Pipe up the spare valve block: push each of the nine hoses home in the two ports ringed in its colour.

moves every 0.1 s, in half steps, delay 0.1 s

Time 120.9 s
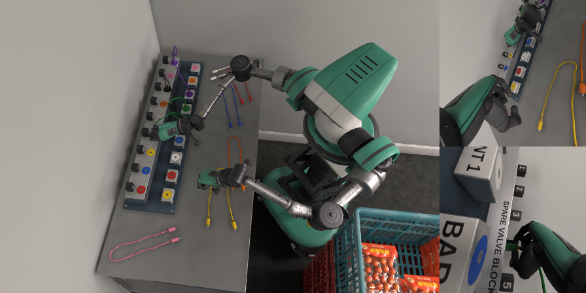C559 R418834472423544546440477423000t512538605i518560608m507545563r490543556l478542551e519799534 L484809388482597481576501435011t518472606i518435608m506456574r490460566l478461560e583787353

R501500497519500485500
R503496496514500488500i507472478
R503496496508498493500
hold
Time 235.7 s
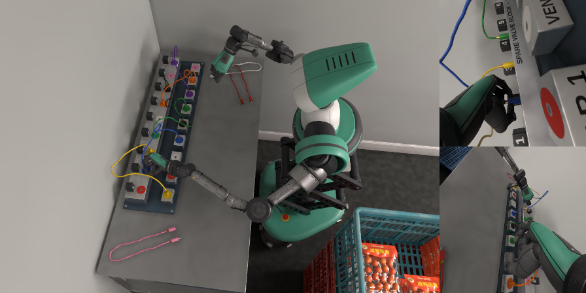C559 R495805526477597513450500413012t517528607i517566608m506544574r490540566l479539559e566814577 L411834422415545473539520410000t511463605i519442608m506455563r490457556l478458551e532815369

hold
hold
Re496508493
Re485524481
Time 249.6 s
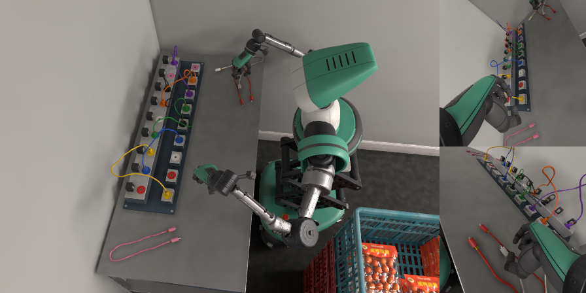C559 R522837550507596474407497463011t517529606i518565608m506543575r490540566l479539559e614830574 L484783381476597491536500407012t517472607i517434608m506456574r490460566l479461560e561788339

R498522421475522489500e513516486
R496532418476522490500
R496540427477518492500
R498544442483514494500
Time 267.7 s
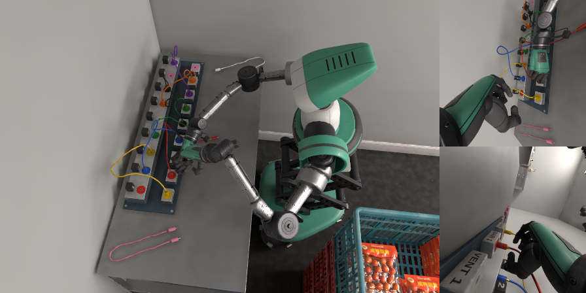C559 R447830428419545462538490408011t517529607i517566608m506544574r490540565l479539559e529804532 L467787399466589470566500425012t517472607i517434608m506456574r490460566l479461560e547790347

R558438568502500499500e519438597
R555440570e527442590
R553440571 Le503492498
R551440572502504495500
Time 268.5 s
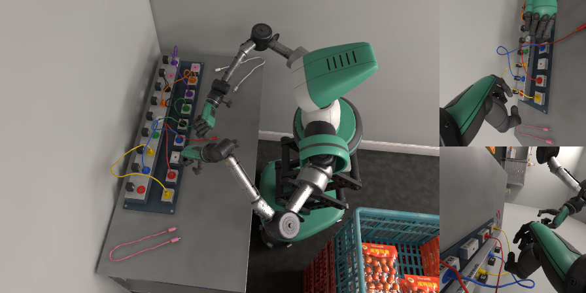C559 R469806458421555475525491403011t517529607i517566608m506544574r490540566l479539559e544774564 L467787399466589470566500425012t517472607i517434608m506456574r490460566l479461560e547789346

R537452559511528474500 L508520530506504490500
R536452560508528473500 L510532551509510484500
R536454560505528472500 L514542566511514475500
R535458559505528472500 L516550574514516472500
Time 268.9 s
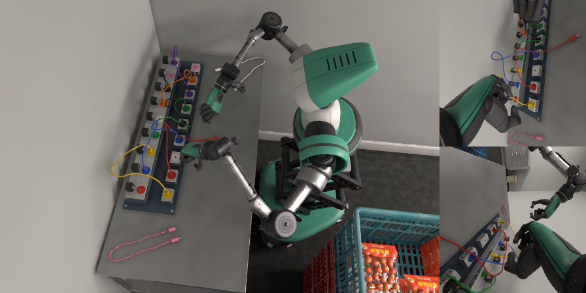C559 R479796473431573495500494400011t517529607i517566608m506544574r490540566l479539559e553766570 L470795411478595479560497420012t517472607i517434608m506456574r490460566l479461560e543791349

R533460555503528473500 L517554580516516471500
R530462554502528474500e532474512 L519558583514516472500
R529464552501528472500 L520560585512514473500
R527466549500528470500 L518558586513514474500
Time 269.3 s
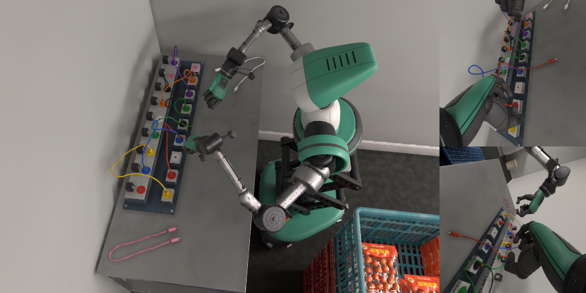C559 R485789483445583507481496402011t517529607i517566608m506544574r490540566l479539559e560762573 L474806427494599489550494414012t517472607i517434608m506456574r490460566l479461560e536797357

R524470544498528471500 L517560584514514476500
R520474539494528473500 L519562583514512476500e476528539
R517478534494526473500 L519562583511512475500e477528540
R515480531494524476500 L518564582511514475500
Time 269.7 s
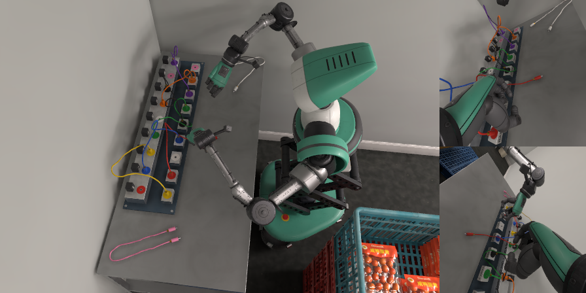C559 R490784492465593513462498408011t517529607i517566608m506544574r490540566l479539559e563760574 L478820446512599499541494409012t517472607i517434608m506456574r490460566l479461560e530803366

R513484527493522479500 L518568582513514474500
R508490518494516485500 L518568577515514473500
R505496509498508492500 L517572575515516473500
R501498502 L513572568515516473500
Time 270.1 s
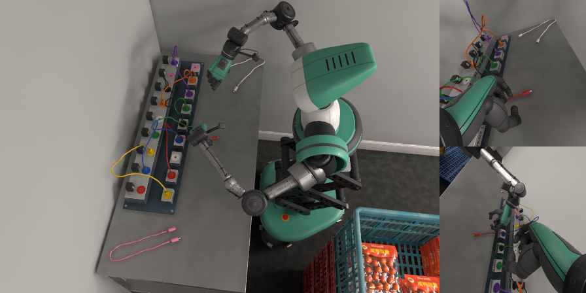C559 R493782496478597512451500413011t517529607i517566608m506544574r490540566l479539559e564759575 L483836465534594507527497404012t517472607i517434608m506456574r490460566l479461560e526812378

L510572556515514473500
L508562539512510480500
L505548522506506490500
L503530510
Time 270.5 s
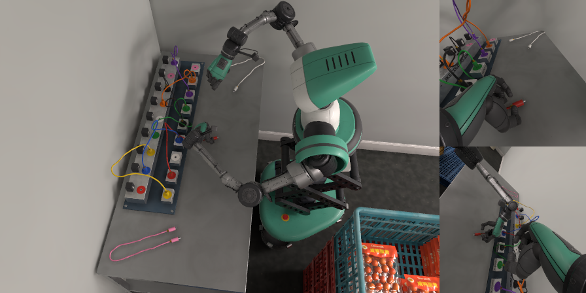C559 R493782496478597513451500413011t517529607i517566608m506544574r490540566l479539559e564759575 L485848472546588510521500402012t517472607i517434608m506456574r490460566l479461560e526819388

L501514502
hold
hold
L500498500
hold
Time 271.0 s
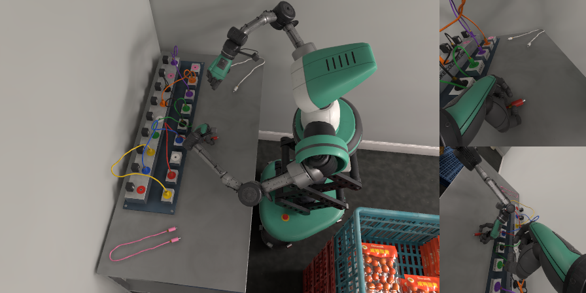C559 R493782496478597513451500413011t517529607i517566608m506544574r490540566l479539559e564759575 L485849473546588510521501402012t517472607i517434608m506456574r490460566l479461560e526820388

hold
L500496500
hold
hold
hold
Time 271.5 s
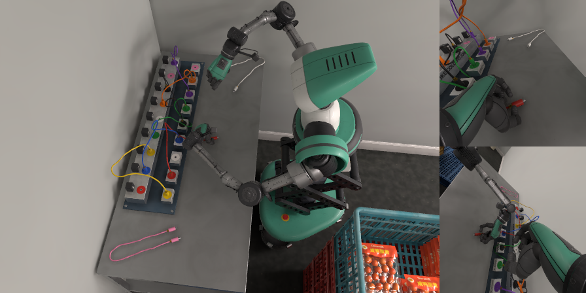C559 R493782496478597513451500413011t517529607i517566608m506544574r490540566l479539559e564759575 L484849473546588510521501402012t517472607i517434608m506456574r490460566l479461560e526819388

L503504498500492500500
L505508497499486498500
L504512495
L501514497
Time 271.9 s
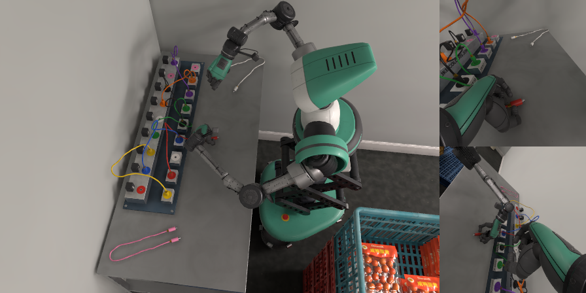C559 R493782496478597513451500413011t517529607i517566608m506544574r490540566l479539559e564759575 L485851472546588513527500404012t517472607i517434608m506456574r490460566l479461560e527821386

L500518500
L501516502e503500496
L500510500
hold
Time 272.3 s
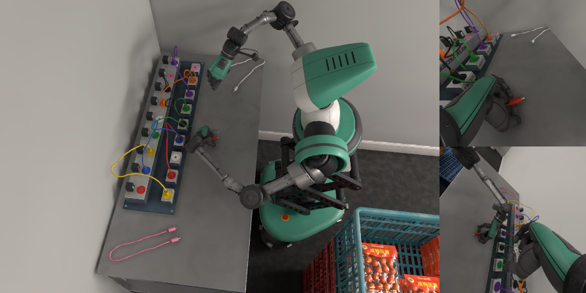C559 R493782496478597513451500413011t517529607i517566608m506544574r490540566l479539559e564759575 L485854472546588513527500404012t517472607i517434608m506456574r490460566l479461560e527821386

hold
Lt500497500i500503500
Lt500495500i500505500
Li501505500
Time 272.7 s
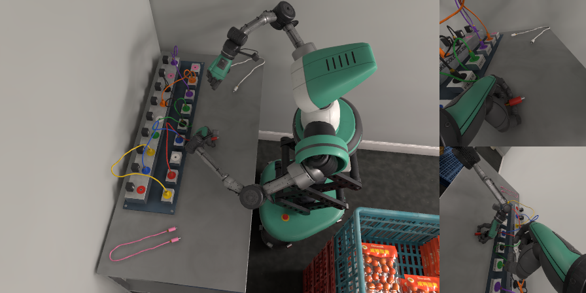C559 R493782496478597513451500413011t517529607i517566608m506544574r490540566l479539559e564759575 L485854472546588513527500404008t517470607i518437608m506456574r490460566l479461560e527821386

Li501505500
Lt500498500i501505500
Lt500503500i500501500
Lt501491495i502511494m500500498r500500498l500500499
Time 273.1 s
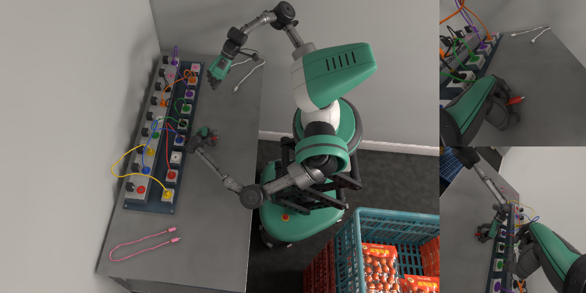C559 R493782496478597513451500413011t517529607i517566608m506544574r490540566l479539559e564759575 L485854472546588513527500404005t517468607i518441608m506456574r490460566l479461560e527821386

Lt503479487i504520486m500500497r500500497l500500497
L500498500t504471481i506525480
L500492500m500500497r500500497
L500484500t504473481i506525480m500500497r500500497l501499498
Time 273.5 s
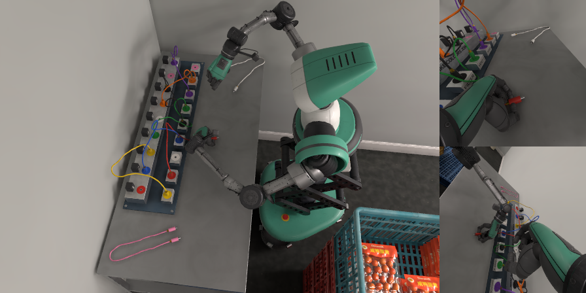C559 R493782496478597513451500413011t517529607i517566608m506544574r490540566l479539559e564759575 L485853472546588513527500404001t517465606i518442607m506456571r490460563l479460557e527821386

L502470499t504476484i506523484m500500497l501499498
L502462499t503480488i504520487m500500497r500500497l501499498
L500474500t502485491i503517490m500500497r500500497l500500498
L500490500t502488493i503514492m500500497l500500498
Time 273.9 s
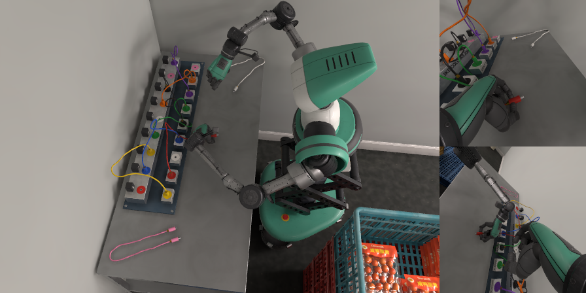C559 R493782496478597513451500413011t517529607i517566608m506544574r490540566l479539559e564759575 L485847472546588513527500404001t517465606i519442608m507456567r490460560l479459554e526819385

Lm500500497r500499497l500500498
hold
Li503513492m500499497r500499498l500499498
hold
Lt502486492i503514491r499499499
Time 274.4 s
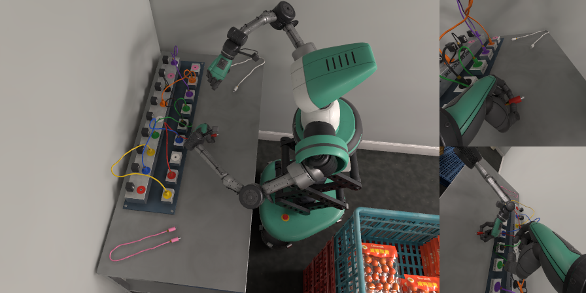C559 R493782496478597513451500413011t517529607i517566608m506544574r490540566l479539559e564759575 L485847472546588513527500404002t518466606i518442608m507455563r490459557l478459551e526819385

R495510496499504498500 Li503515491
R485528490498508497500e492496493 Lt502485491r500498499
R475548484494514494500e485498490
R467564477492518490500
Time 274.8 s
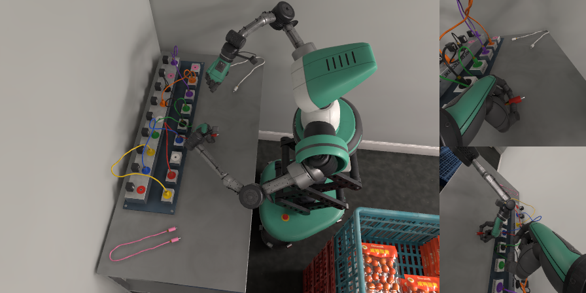C559 R490788494481597512446500416011t517529607i517566608m506544574r490540566l479539559e563759573 L485847472546588513527500404002t518465606i519442608m507455562r490457556l478458551e527819385

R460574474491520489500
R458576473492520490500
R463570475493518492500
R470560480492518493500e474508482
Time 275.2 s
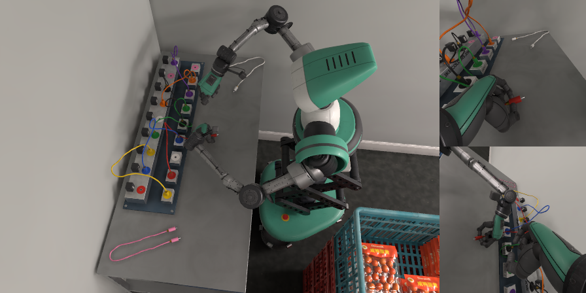C559 R482804489490599508434500424011t517529607i517566608m506544574r490540566l479539559e555762569 L485847472546588513527500404002t518465606i519442608m507455562r490457556l478458551e527819385

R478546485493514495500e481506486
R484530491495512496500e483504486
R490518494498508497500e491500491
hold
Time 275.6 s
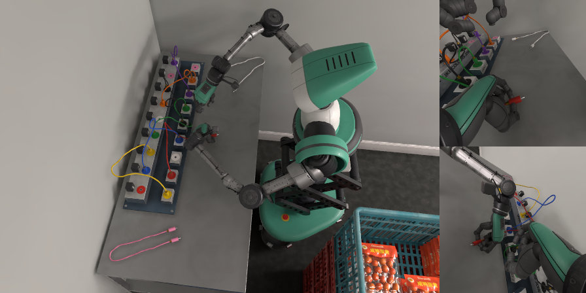C559 R478811486495600505428500431011t517529607i517566608m506544574r490540566l479539559e551762566 L485847472546588513527500404002t518465606i519442608m507455562r490457556l478458551e526819385

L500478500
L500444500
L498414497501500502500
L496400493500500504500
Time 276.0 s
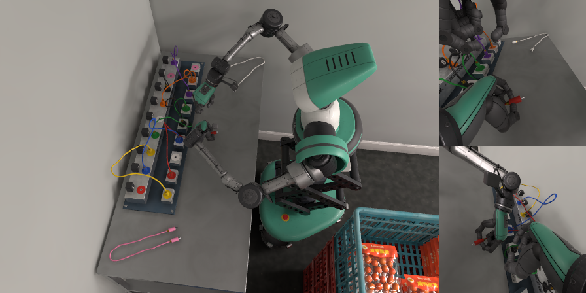C559 R478811486495600505428500431011t517529607i517566608m506544574r490540566l479539559e551762566 L485837472545588513527500404002t518465606i519442608m507455562r490457556l478458551e525816385

L496394489497502511500e482448496
L494392485494504517500e483440494
L489396476495506523500e484440493
L483396469493508529500t502482489i503518488
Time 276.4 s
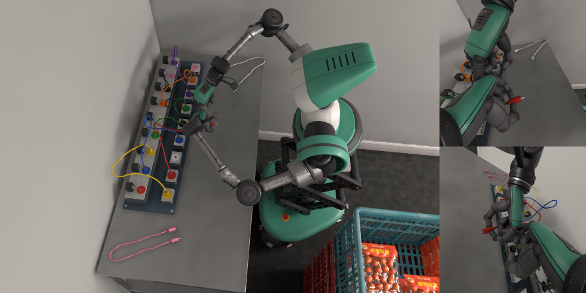C559 R477810487494600504427499431012t517529607i517566608m506544574r490540566l479539559e552762566 L483816468535593509524500403002t518465606i519442608m507455562r490457556l478458551e522805384

L472402454492508532500t503479487i504520486
L466422439492508532500t503478486i504521485
L461442426493508533500
L456456417493506533500
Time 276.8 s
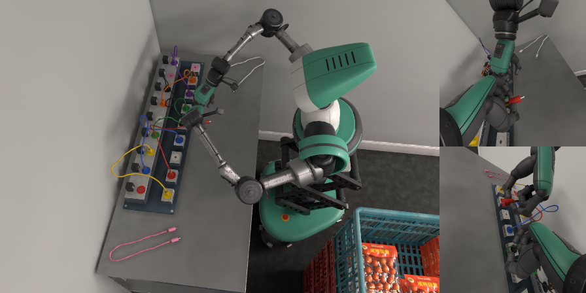C559 R478811486495600505428500431011t517529607i517566607m506544574r490540566l479539559e551762566 L476799455512599503519501402002t518465606i518442608m507455562r490457556l478458551e521794380

L453472412495506532500
L452484410495508532500
L452494410495508532500
L450498409495508532500e526498456
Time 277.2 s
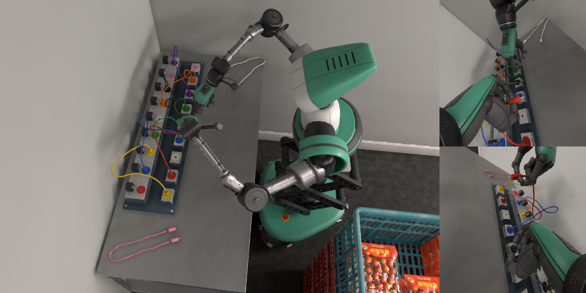C559 R478811486495600505428500431011t517529607i517566607m506544574r490540566l479539559e551762566 L465794436488599500514502401002t518465606i518442608m507455562r490457556l478458551e525793371

L450504409495508532500e528500455
L450508409498508533500
L448512410498508533500
L446514411498508533500
